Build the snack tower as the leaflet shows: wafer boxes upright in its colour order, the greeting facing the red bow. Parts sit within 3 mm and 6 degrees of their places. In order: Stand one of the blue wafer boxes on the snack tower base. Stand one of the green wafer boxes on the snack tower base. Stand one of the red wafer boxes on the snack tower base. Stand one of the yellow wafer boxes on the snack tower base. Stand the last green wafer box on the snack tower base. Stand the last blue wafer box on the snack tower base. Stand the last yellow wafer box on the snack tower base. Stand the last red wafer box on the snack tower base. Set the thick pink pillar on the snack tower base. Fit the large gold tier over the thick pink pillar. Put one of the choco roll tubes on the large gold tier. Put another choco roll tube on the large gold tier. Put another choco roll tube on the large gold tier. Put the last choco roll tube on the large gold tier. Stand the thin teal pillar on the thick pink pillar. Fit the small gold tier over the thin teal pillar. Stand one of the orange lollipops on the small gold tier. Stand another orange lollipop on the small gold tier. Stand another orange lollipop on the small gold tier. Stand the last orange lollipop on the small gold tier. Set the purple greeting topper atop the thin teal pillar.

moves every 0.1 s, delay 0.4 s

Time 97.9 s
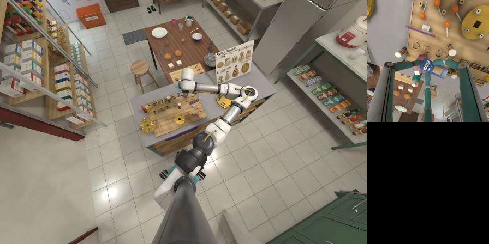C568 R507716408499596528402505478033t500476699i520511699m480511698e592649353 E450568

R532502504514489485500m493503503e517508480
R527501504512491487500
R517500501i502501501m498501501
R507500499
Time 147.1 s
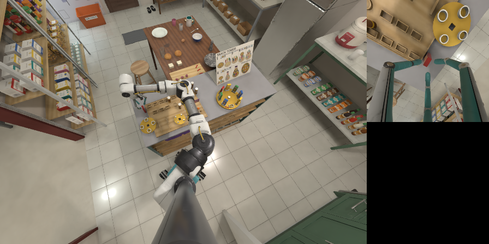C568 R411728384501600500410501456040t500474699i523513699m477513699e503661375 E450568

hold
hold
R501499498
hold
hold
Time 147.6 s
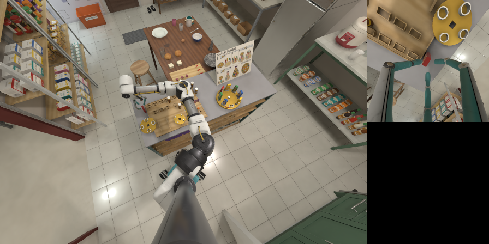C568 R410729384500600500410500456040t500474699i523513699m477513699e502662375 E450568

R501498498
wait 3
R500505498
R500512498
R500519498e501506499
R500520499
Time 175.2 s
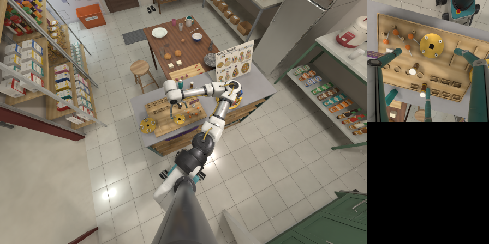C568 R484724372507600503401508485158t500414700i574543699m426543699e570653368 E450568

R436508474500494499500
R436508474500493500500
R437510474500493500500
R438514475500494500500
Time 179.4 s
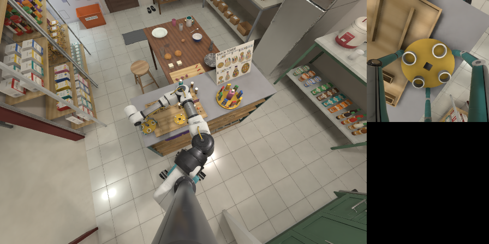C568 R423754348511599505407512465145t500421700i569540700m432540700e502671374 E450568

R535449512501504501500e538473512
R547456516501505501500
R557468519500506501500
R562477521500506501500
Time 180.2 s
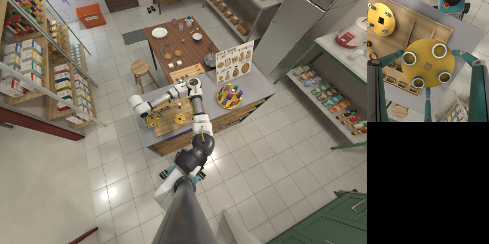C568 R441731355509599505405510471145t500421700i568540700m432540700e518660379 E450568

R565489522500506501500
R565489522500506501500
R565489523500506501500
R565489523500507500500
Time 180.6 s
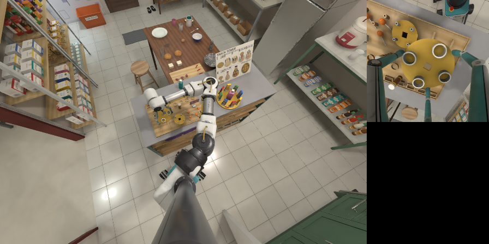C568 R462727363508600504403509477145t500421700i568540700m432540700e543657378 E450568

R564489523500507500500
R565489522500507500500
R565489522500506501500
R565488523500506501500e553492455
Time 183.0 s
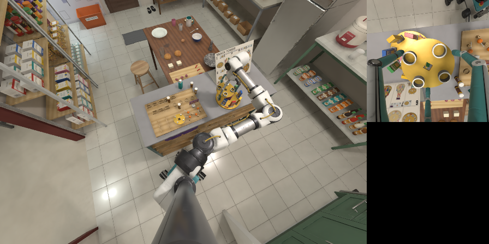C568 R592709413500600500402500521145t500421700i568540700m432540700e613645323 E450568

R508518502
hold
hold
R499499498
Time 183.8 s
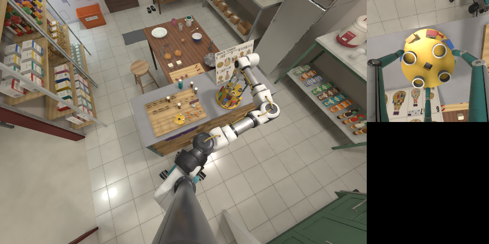C568 R610718420500600500404500527145t500421700i568540700m432540700e611646326 E450568

R499500500500500501500
R498502500
R498503500
R498503499
R499504499
R499505499
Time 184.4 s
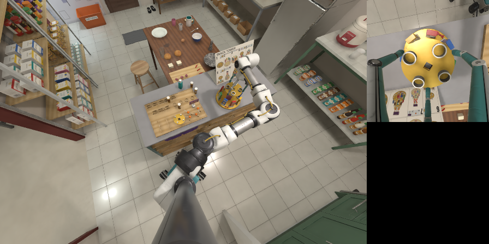C568 R610718420500600500404500527145t500421700i568540700m432540700e611646326 E450568

R500509499
R499512499
R500514499
R500514499
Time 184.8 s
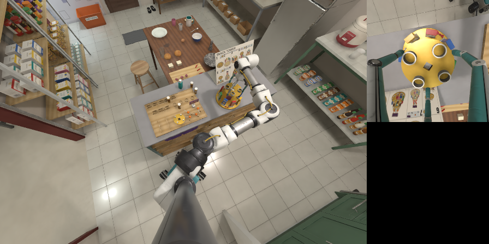C568 R610720420499600499404500527145t500421700i568540700m432540700e611646326 E450568

R500510499
hold
hold
hold
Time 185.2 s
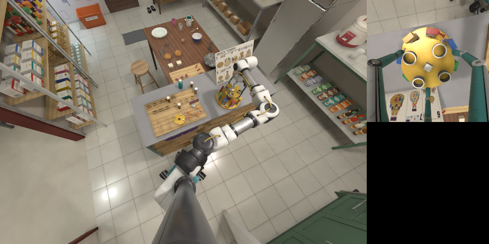C568 R610723420499600499404499527145t500421700i568540700m432540700e611646327 E450568

R499500498t500505501i493496501m507495501
Rt500500501i500500501m500500501
Rt500499500i501500500m499501500
Rt500499500i501501500m499501500
R499499499t500498500i502501500m499501500
Rt500497500i502501500m498501500
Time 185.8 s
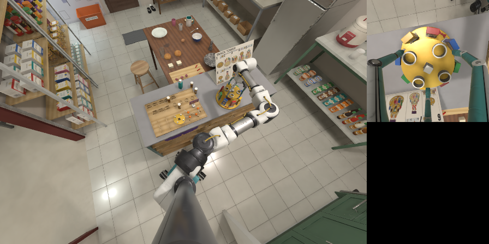C568 R610726420499600500404500527146t500421700i569540700m431540700e611647327 E450568

Rt500495500i504502500m496502500
Ri504502500m496502500
Rt500497500
hold
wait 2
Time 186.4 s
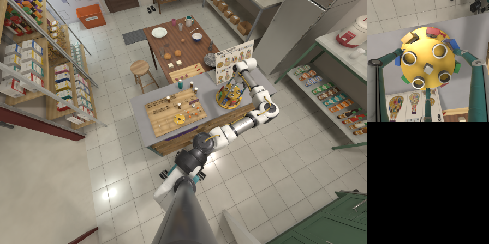C568 R610726420499600500404499527158t500415700i574543700m426543700e611647327 E450568

hold
hold
R498498500
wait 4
R499487498
R497475499
R489461501
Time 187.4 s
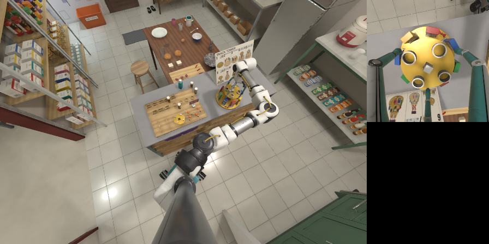C568 R610726420499600500404499527162t500413700i576544700m424544700e611647327 E450568

R478456503500501500500t500501500i499499500m502499500e494499511
R461463507500502500500t500507500i494497500m507496500
R447476510500503500500t500510500i491495500m510494500
R438491512500503500500t500510499i491495499m509495499
R434500513500503500500t500510499i491495499m509495499
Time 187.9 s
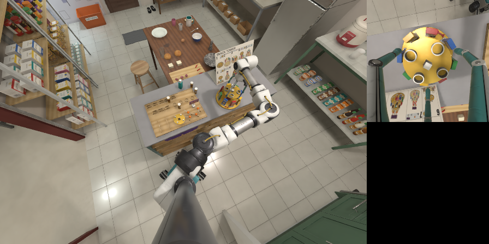C568 R609720420499600500404499527162t500413700i576544700m425544700e611646327 E450568

R434506513500503500500t500511500i491495500m510494500
R434508513500503500500t500512500i489494500m511493500
R434509513500504500500t500512500i489494500m511493500
R434509513500504500500t500511500i490494500m511494500
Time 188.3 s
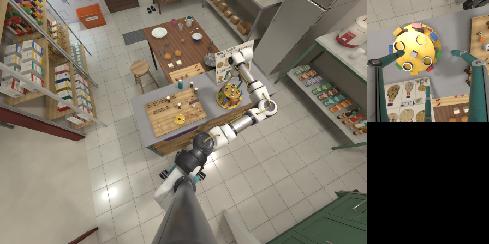C568 R594711424499600500405499530139t500423700i566538700m435538700e608645331 E450568

R435510512t500512500i490494500m511494500
R435510512500503500500t500512500i490494500m511494500
R436513512500503501500t500512500i490494500m511494500
R437517512500503501500t500512500i490494500m510494500
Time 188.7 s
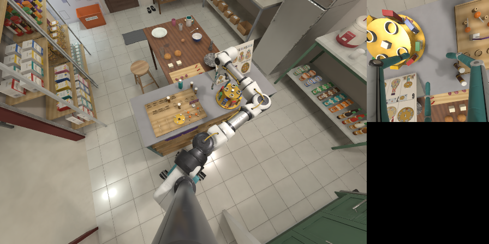C568 R572714428500600500406500533108t500439700i553531699m448529699e603646340 E450568

R443525510500503500500t500512500i490494500m510494500
R451531509501503500500t500512500i490494500m510494500
R467533505t500505500i490495500m504498500
R481529502t500505500i496498500m504498500
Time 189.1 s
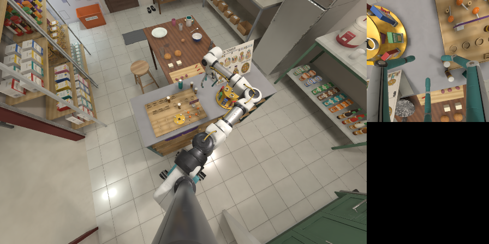C568 R550717433500600500407500537077t500455700i540523699m462522699e594647351 E450568

R493519499t500502500m501499500
Rt500507499i495497499m507496499
Rt500501500i498499500m501500500
Ri499499500
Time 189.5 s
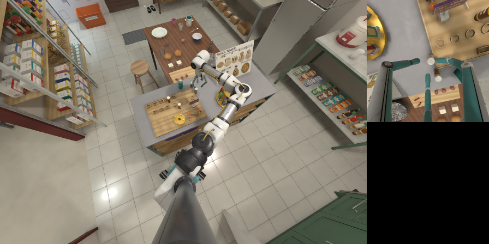C568 R534727436501600500408501540049t500469700i527516700m474515699e585650359 E450568

hold
hold
hold
hold
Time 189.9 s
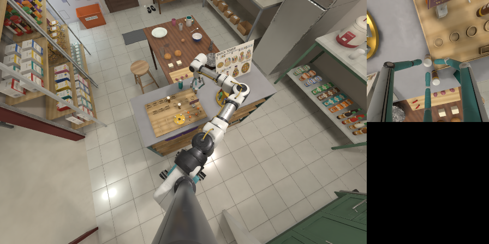C568 R532733437500600500408500540039t500474699i523514699m478513699e583651360 E450568

R501498498
hold
hold
R500498498
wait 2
R500504498
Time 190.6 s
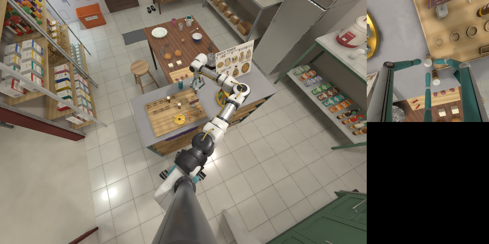C568 R532733437500600500408500540042t500472700i524514699m476514699e584651359 E450568

R499510498
R499516498
R499518498
R500517498
R501515498
R501509498
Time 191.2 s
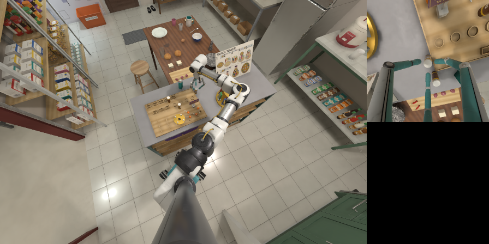C568 R532735437500600500408500540042t500472700i524514699m476514699e584651360 E450568

hold
R500500499
Rt500503500i498499500m502499500
Rt500505500i496498500m503498500
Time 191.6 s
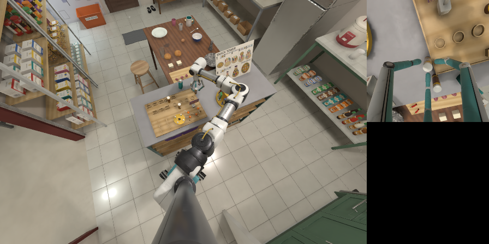C568 R532741436500600500408500540042t500472700i524514699m476514699e583651360 E450568

Rt500505500i496498500m503498500
Rt500505500i496498500m503498500
Rt500505500i496498500m503498500
Rt500505500i496498500m503498500
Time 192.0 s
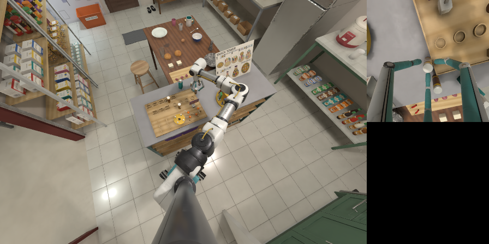C568 R532742437500600500408500540039t500474700i523513699m477514699e583652360 E450568

Rt500505500i496498500m503498500
Rt500505500i496498500m503498500
Rt500501500i500499500m500499500
Rt500504498i495496498m505497498
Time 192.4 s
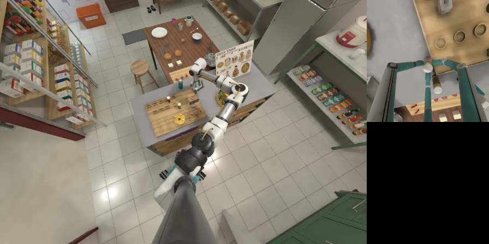C568 R532742437500600500408500540029t500480700i518511699m481511699e583652360 E450568

Rt500509497i489493496m511494497
Rt500512496i486492495m514492495
Ri486492495
hold
Rt500510497
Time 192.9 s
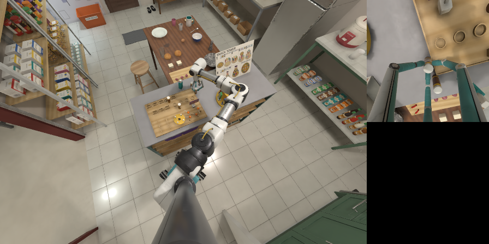C568 R532742437500600500408500540024t500484700i516510700m483510699e583652360 E450568

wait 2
R500486498
R502472498
R509456498
R520447496500501500500
R533446496
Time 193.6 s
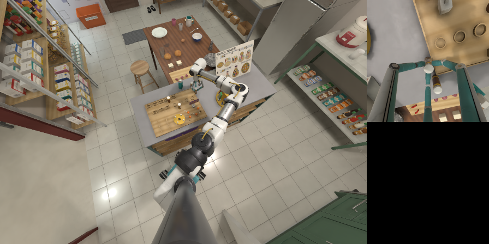C568 R532742437500600500408500540021t500485699i515509699m484510699e583652360 E450568

R545451495500502501500
R555460495500502501500e522497482
R561468494500503501500e522500480
R564474494500503501500
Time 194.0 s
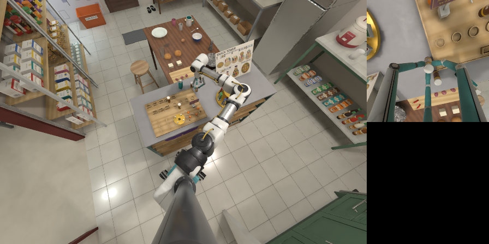C568 R533733437500600500409500540021t500485699i515509699m484510699e585650358 E450568

R566478494500503500500
R567480494500503500500
R567480494501503500500
R566480494
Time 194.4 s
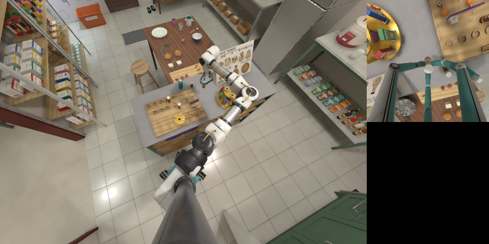C568 R551716436499600501410498543021t500485699i515509699m484510699e593648351 E450568

R567480494501503500500
R567480494
R567482494500503501500e502502496
R566486494500503501500t500509497i485493494m513493495
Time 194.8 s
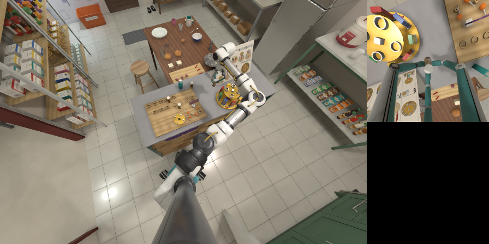C568 R573709434498600501411498546021t500485699i515509699m484510699e600647344 E450568

R562492494
R548502495501502500500
R531510496
R515511497
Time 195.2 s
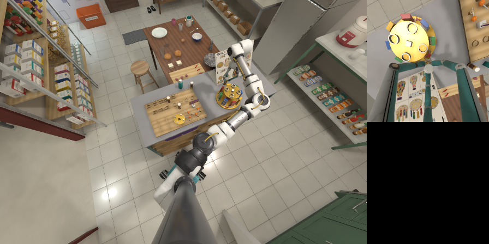C568 R596703433497600502413497548021t500485699i515509699m484510699e603646340 E450568

hold
hold
R499499499500500499500
hold
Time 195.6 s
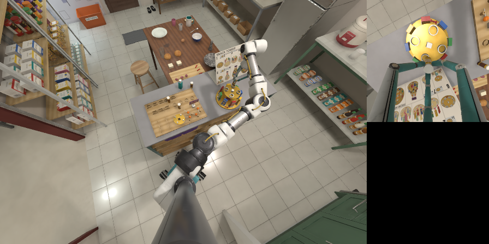C568 R613703432495600502414495550021t500485699i515510699m483510699e603646339 E450568

hold
R497501498500500499500
R496503498
R496504498i487492495m514494495
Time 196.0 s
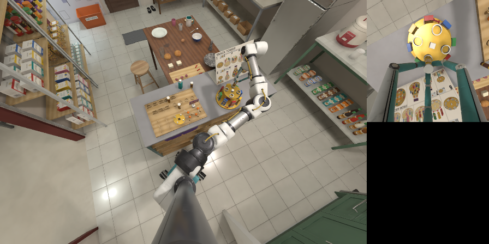C568 R615705432496600503414495551021t500485699i515510699m483510699e604646338 E450568

R498504498500501499500
R499504498
R499505498
R498508498
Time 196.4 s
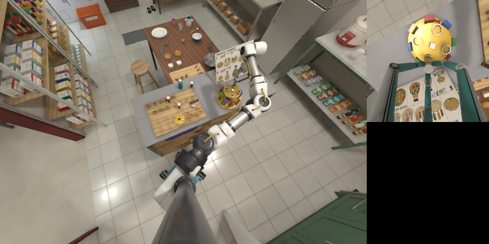C568 R614706432497600502414496551021t500485699i515510699m483510699e604646338 E450568

R498511498
R499509498
R499505498
hold
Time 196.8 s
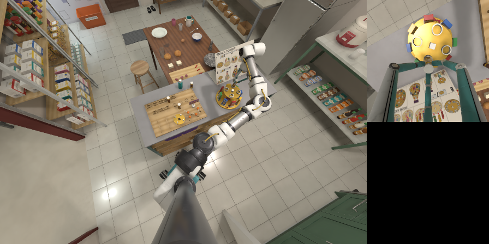C568 R614707432498600502414497551021t500485699i515509699m484510699e604646338 E450568

hold
Ri485493495m513493496
hold
R498499499
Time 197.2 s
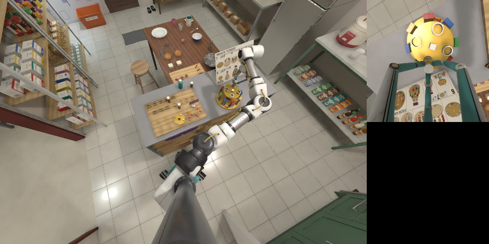C568 R614711432498600502414497551021t500485699i515509699m484510699e604647337 E450568

hold
hold
Rt500504499i493496498m507496498
Rt500499500i500500501m501500500
